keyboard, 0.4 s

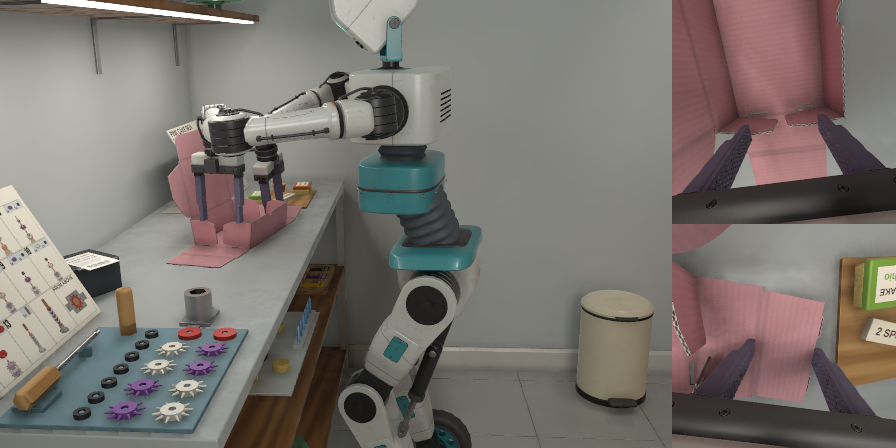R -204 488 2063, 6 98 21, 30 -22 93, 79. L -310 426 1720, -1 100 1, 95 1 -30, 91. Base. Camera 512, -1 25 97, 100 3 0

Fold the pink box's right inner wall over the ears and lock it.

R> a4 r21 s9 i3 l1 x2
